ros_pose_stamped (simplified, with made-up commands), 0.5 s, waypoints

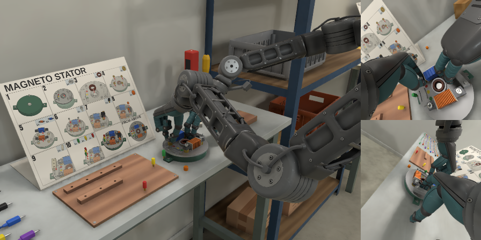R 605 64 36, 2 5 -100, 20 98 5, 87, tips 15 -4 125, 24 97 125, 6 98 125, -10 40 66. L 646 177 48, 0 1 -100, -100 3 1, 1, tips 15 -36 124, 16 -59 125, 7 -44 63, -10 -42 56. Base. Camera 19 872 529, 59 -70 -41, -76 -65 1
right_pose: {position: {x: 0.6045, y: 0.0643, z: 0.0363}, orientation: {x: 0.102, y: 0.994, z: 0.026, w: 0.009}}
right_gripper: {position: 0.0866}
right_thumb: {thumb_x: 0.0152, thumb_y: -0.0040, thumb_z: 0.1245}
right_index: {index_x: 0.0236, index_y: 0.0970, index_z: 0.1253}
right_middle: {middle_x: 0.0059, middle_y: 0.0982, middle_z: 0.1252}
right_ring: {ring_x: -0.0100, ring_y: 0.0403, ring_z: 0.0656}
left_pose: {position: {x: 0.6461, y: 0.1772, z: 0.0485}, orientation: {x: -0.697, y: 0.717, z: 0.004, w: 0.001}}
left_gripper: {position: 0.0007}
left_thumb: {thumb_x: 0.0153, thumb_y: -0.0360, thumb_z: 0.1239}
left_index: {index_x: 0.0161, index_y: -0.0590, index_z: 0.1253}
left_middle: {middle_x: 0.0068, middle_y: -0.0445, middle_z: 0.0630}
left_ring: {ring_x: -0.0098, ring_y: -0.0424, ring_z: 0.0560}
base: {forward: 0.0000, left: 0.0000, turn_left: 0.000}

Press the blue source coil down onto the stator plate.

right_pose: {position: {x: 0.6026, y: 0.0629, z: 0.0216}, orientation: {x: 0.109, y: 0.994, z: 0.000, w: -0.002}}
right_gripper: {position: 0.0896}
right_thumb: {thumb_x: 0.0152, thumb_y: -0.0040, thumb_z: 0.1244}
right_index: {index_x: 0.0232, index_y: 0.0975, index_z: 0.1253}
right_middle: {middle_x: 0.0018, middle_y: 0.1051, middle_z: 0.1261}
right_ring: {ring_x: -0.0100, ring_y: 0.0403, ring_z: 0.0659}
left_pose: {position: {x: 0.6470, y: 0.1781, z: 0.0530}, orientation: {x: -0.690, y: 0.724, z: -0.001, w: -0.002}}
left_gripper: {position: 0.0000}
left_thumb: {thumb_x: 0.0212, thumb_y: -0.0765, thumb_z: 0.0998}
left_index: {index_x: 0.0248, index_y: -0.0184, index_z: 0.0989}
left_middle: {middle_x: 0.0068, middle_y: -0.0446, middle_z: 0.0625}
left_ring: {ring_x: -0.0098, ring_y: -0.0426, ring_z: 0.0558}
